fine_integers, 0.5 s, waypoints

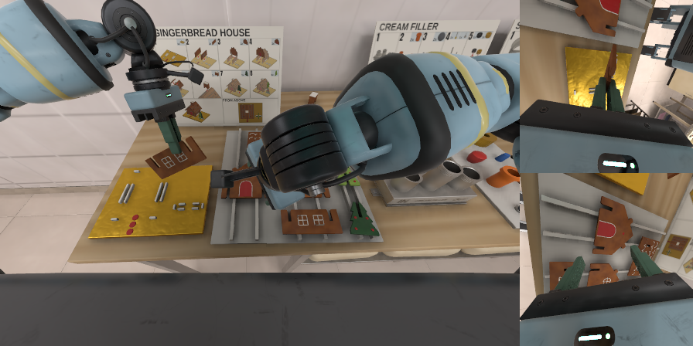R 397 -4 114, 40 19 -90, 79 43 44, 83. L 470 188 148, -39 -12 -91, -92 6 39, 5. Base. Head 0 54. Camera 190 0 433, 59 0 -81, 0 -100 0
39658,-432,11442,14508,24324,5487,8275,46976,18850,14816,19121,-19799,-2701,473,0,0,0,-8,9433

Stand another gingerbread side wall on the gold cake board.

34655,-10498,7388,21428,22667,644,8575,43885,26495,12586,13287,-27550,-1983,0,-11,1,1,-6,9432
